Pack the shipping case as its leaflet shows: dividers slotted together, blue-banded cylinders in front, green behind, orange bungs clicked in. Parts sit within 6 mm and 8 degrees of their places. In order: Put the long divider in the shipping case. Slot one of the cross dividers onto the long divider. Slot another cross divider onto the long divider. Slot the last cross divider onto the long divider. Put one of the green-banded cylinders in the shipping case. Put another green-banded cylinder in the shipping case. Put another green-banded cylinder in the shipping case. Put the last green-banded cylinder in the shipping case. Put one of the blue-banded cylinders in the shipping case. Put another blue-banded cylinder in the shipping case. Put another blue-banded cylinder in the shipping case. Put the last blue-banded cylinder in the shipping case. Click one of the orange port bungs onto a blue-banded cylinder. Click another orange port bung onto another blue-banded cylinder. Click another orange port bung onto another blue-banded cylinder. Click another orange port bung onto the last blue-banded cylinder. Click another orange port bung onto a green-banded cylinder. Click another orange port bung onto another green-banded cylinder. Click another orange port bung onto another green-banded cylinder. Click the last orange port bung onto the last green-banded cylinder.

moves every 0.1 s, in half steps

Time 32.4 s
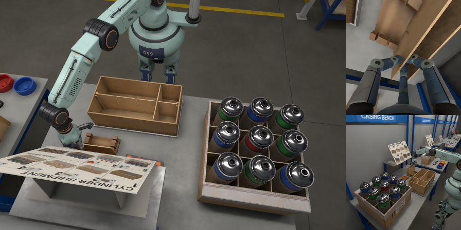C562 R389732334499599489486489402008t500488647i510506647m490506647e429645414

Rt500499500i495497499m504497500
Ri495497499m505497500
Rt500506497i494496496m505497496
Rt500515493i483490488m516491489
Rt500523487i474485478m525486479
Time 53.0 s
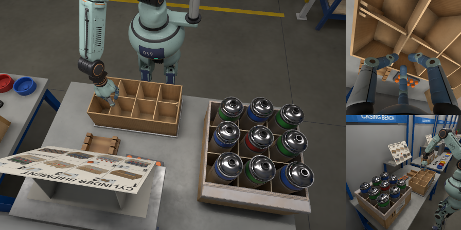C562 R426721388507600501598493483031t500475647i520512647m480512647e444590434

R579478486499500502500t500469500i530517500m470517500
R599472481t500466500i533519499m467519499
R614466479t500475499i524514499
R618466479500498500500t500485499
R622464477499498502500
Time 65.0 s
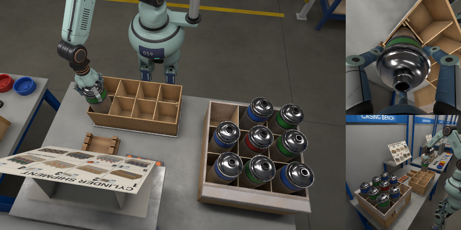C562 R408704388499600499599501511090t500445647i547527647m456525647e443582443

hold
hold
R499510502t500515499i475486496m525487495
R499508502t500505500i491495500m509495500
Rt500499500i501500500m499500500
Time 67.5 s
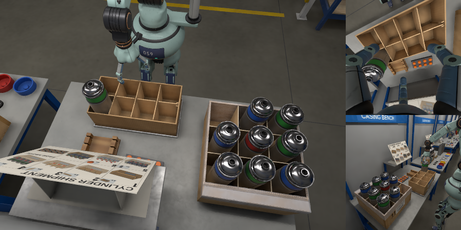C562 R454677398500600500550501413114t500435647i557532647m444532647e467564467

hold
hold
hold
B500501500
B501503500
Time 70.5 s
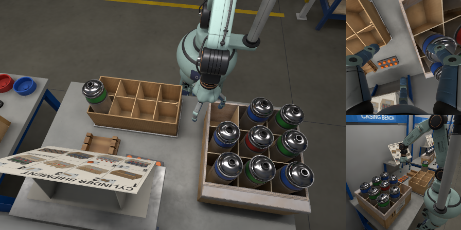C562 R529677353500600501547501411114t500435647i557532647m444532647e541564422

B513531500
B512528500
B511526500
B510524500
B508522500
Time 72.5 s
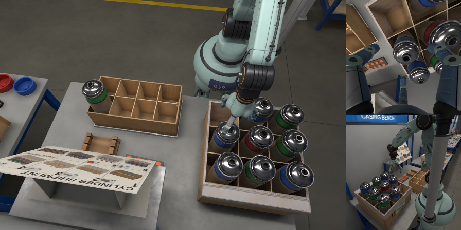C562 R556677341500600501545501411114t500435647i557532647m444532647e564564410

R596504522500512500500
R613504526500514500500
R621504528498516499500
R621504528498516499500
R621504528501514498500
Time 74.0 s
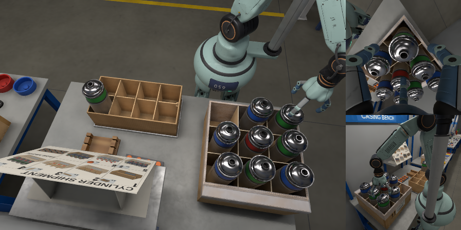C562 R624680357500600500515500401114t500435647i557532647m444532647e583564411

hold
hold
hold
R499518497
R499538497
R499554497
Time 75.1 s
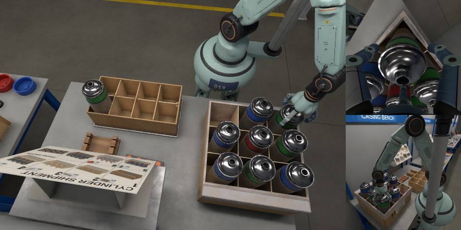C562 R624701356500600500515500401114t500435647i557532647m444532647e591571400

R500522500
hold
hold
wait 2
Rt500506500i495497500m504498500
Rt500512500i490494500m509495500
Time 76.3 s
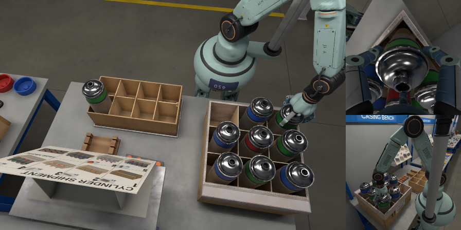C562 R624703356500600500515500401093t500444647i546526647m452527646e592572398

Rt500523497i468482492m533481493
R499500502
hold
Rt500520498
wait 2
R499484502
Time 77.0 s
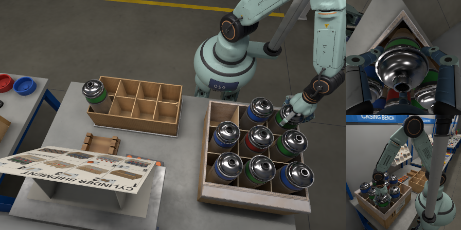C562 R624703356500600500516500401090t500446647i545525647m453527647e592572398

R499464502
R500436500
R501404498
R500384500
R499374502
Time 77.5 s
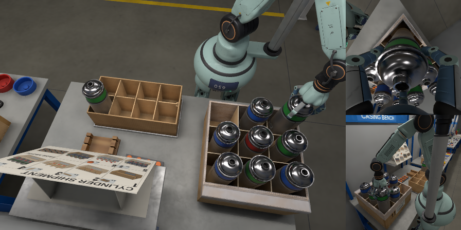C562 R624683356500600500516500401090t500445647i545525647m453526647e585566408

R499368502
R500364500i469485493m531484493
R500366500
R499368502
R499368502
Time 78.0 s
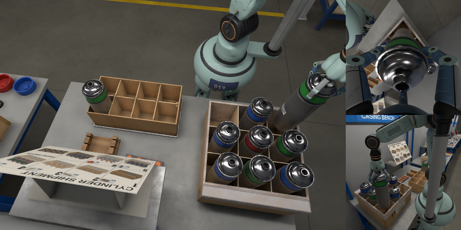C562 R624649356500600500516500401090t500445647i545525647m453526647e575561422

R499366502
R499368502
R493370501
R469380504499502502500
R441394510
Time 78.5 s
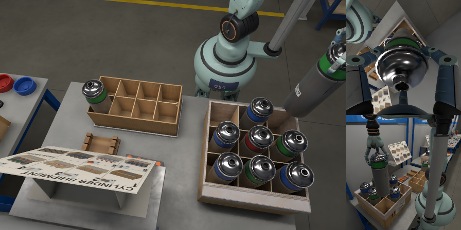C562 R620616357500600499515499401090t500445647i545525647m453526647e571560428

R410436517
R389476520
R380506520502502501500
R380524520
R383528519
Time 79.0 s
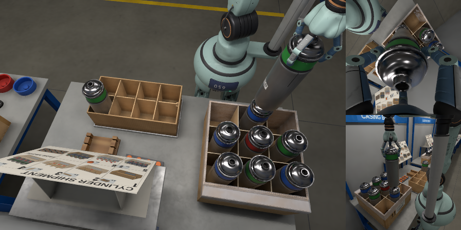C562 R590616362501600500514500401090t500445647i545525647m453526647e564559443

R385524518i470484492m531483493
R383522519
R380524520
R380524520
R383524519501502503500
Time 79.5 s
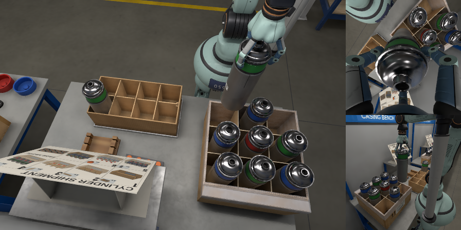C562 R558625367502600500514500401090t500445647i545525647m453526647e569560453

R383524519
R383524519
R378524519
R381524518
R381524518
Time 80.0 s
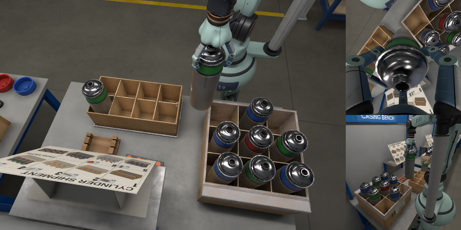C562 R526633372502600500513500401090t500445647i545525647m453526647e574559445

R381524518500502504500
R381524518
R380524520
R378526519
R380526520501502503500
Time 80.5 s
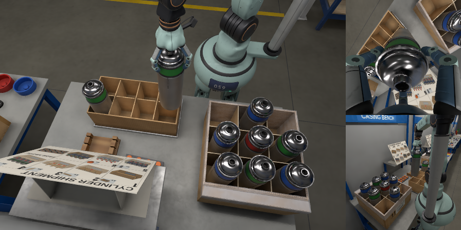C562 R493642377501600500513500401090t500445647i545525647m453526647e563559430

R380526520
R383524519
R381524518
R381524518
R380526520
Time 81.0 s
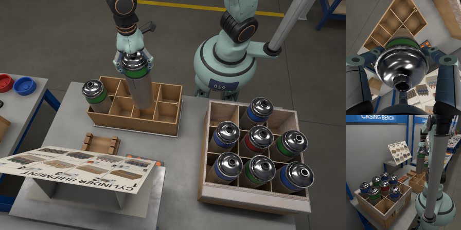C562 R461650383501600500512500401090t500445647i545525647m453526647e540565419

R383526519499502502500
R388526517
R403526514
R437530508
R471530503
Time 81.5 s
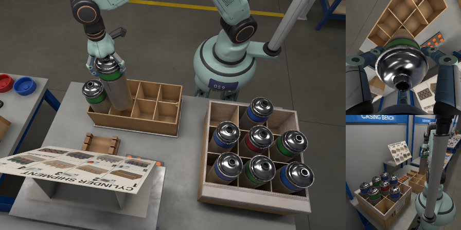C562 R437659386501600500511500401090t500445647i544525647m453526647e517577415

R496518500
hold
R501494498
R500492500
hold
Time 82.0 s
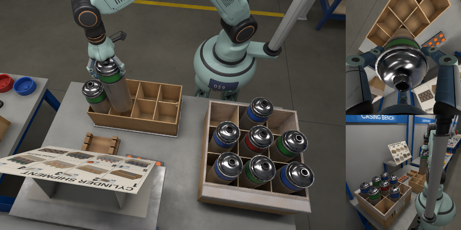C562 R437662386500600499511499401090t500445647i544525647m453526647e516578415

R502490501
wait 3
R500492500
R497496496
R496498494
R496498494
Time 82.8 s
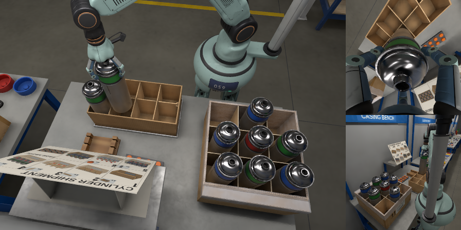C562 R436663385500600500511500401090t500445647i544525647m453526647e515579415

R497498496
R497500496
R498500499
R500502500
R502502501
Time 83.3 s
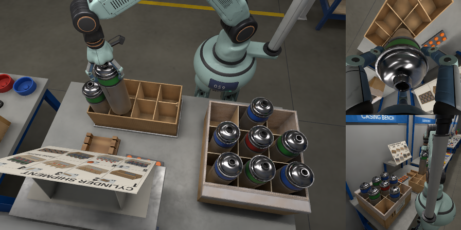C562 R435665385500600499511499401090t500445647i544525647m453526647e514580414

R502502501
R502500501
hold
hold
hold
hold
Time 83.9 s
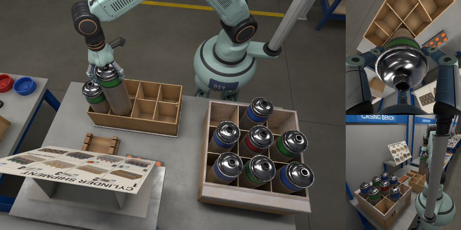C562 R435667385500600499511499401090t500445647i544525647m453526647e513581414

hold
R504490502
hold
hold
hold
R502514501
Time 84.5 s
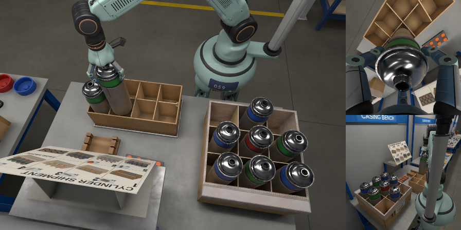C562 R435668385500600499511499401090t500445647i544525647m453526647e514580414

R502540501
R500568500
R500584500500500500500
R501594498
R503590499m532484493
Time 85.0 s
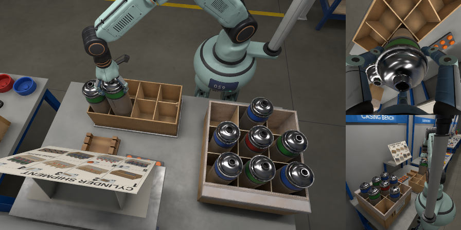C562 R435691385501600500511500401090t500445647i544525647m453526647e508586411

R502568501
R501546503
R502530501
R502518501
R502504501
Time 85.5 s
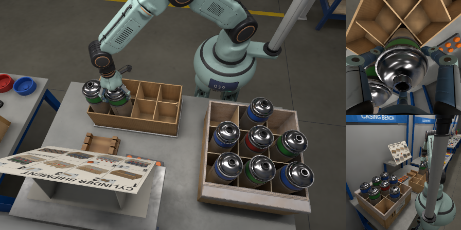C562 R435703385501600500511499401090t500445647i545524647m453526647e503592409

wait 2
R502504501t500515499i477488495m524487496
Rt500505500i492496500m508495500
R500502500t500499500i501501500m499501500
R500500500t500497500i503502500m497502500
Rt500495500i504502500m496503500
R500496500t500489500i512507500m491506500
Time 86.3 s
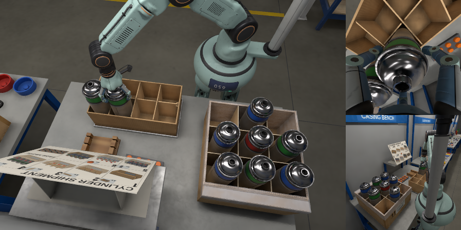C562 R435703385500600500511500401097t500442647i548526647m450528647e503592409

R500480500t500492500i510507500m493505500
R500462500t500496500i507505500
R500440500m499501500
R506426496
R526430484501498498500i499500500
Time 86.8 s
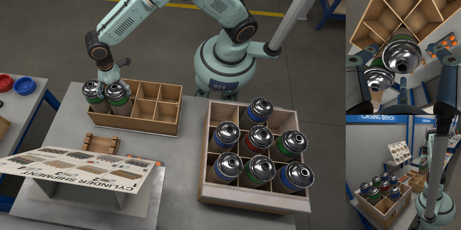C562 R436691385500600499511499401115t500435647i557532647m444532647e507587411

R552446468501494498500
R578470452500490500500
R597488442500488500500
R602496440501488498500
R602498440499488497500
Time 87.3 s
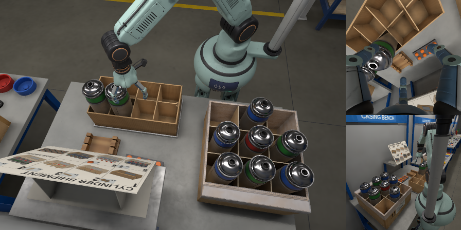C562 R457683372500600500520500402114t500435647i556532647m444532647e523577408

R603498438499488497500
R603498438498488499500
R606498437500486500500
R605496439501488498500
R603496438499488497500
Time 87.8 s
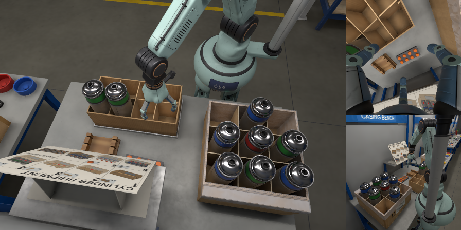C562 R486683356500600500531500405114t500435647i556532647m444532647e538571404

R603498438499488497500
R603498438498488499500
R605498439498486499500
R603496438499486497500
R603496438499488497500
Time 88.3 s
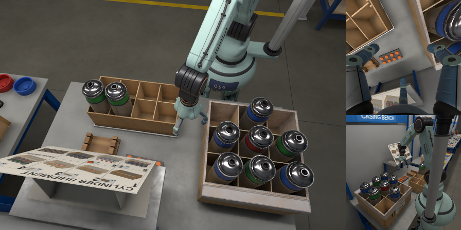C562 R514682339500600500542500409114t500435647i556532647m444532647e549569401

R604498436498488499500
R603498438500488500500
R606498437501488498500
R603498438499488497500
R601498439499488497500
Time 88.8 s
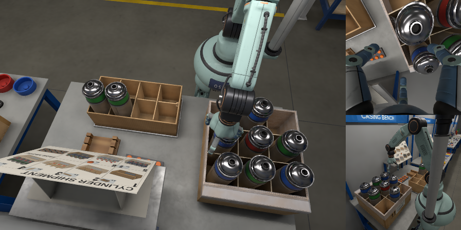C562 R540681324500600501551501414114t500435647i556532647m444532647e559572393

R602498440499488497500
R605498439498488499500
R602498440498488499500
R597498442498488499500
R586498450499488497500
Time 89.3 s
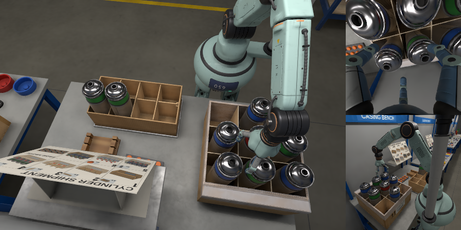C562 R571681306500600500562501421114t500435647i556532647m444532647e569578383

R567498460499492497500
R545500474498494499500
R522500487
hold
hold
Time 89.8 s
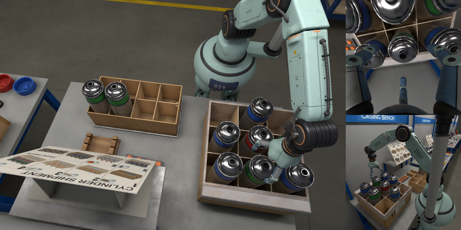C562 R582680300500600500566500425114t500435647i556532647m444532647e573582378

hold
hold
hold
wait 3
R498502499
R496502498
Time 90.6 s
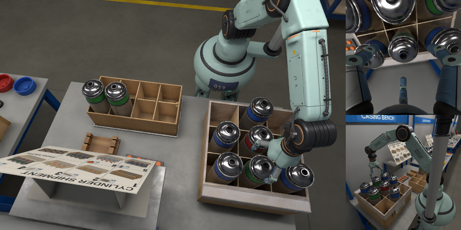C562 R581681300500600500566500425114t500435647i556532647m444532647e573582378

hold
hold
hold
R501518498
R500536496502500501500
R500552496
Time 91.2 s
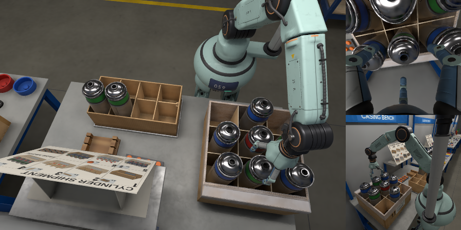C562 R581683299500600500566500425114t500435647i556532647m444532647e573584376

R500560496
R500566500
R500562500
R500552500
R500540500
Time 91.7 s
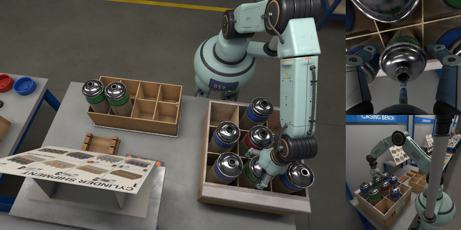C562 R581701299500600501566501424114t500435647i556532647m444532647e574590370

R500522500
hold
hold
hold
Rt500512500i491495500m510494500
hold
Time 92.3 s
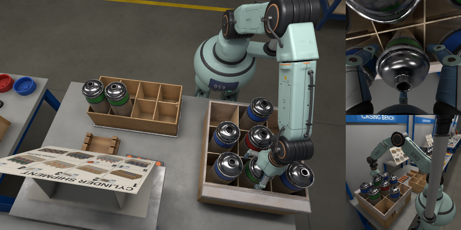C562 R581703299500600501566500424111t500437647i555531647m445532647e574591369

Ri491495500m510495500
Rt500505500i491495500m509495500
Rt500492500i501501500m504498500
Rt500501500i490494499m511494499
Rt500513499i477487496m523487496
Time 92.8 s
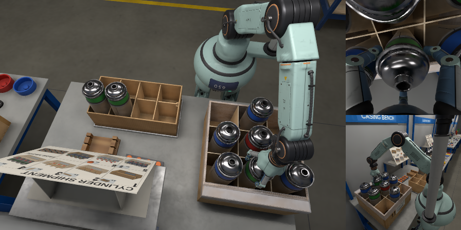C562 R581703299500600501566500424094t500443647i548527647m455526647e574591369

Rt500525497i466481492m533481491
hold
hold
Rt500520498
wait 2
R499482502
R499462502
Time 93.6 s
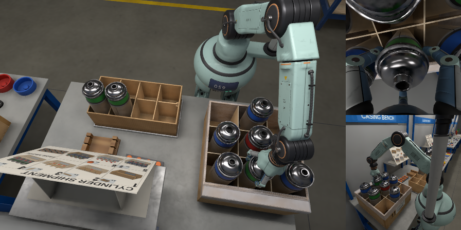C562 R581702299500600501566501425090t500445647i546526647m455524647e574591369

R500432500
R500398500
R500378500m533484491
R502368501
R501364503
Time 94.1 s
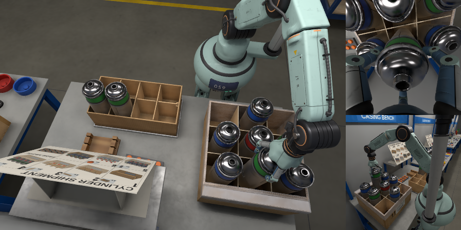C562 R581675298500600500566500424090t500445647i546526647m455525647e573582378

R499364502
R499364502
R499364502500502500500
R501366503500504500500
R499366502500508500500
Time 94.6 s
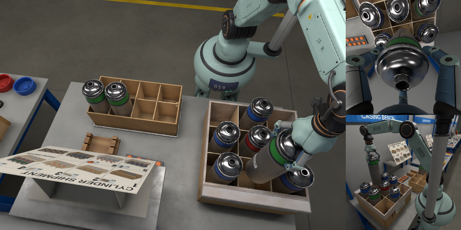C562 R581640299500600500564500423090t500445647i547526647m455525647e572576385

R495368504500510500500
R488370510500512500500
R467382526502514501500
R442406544502514501500
R417446561500514500500
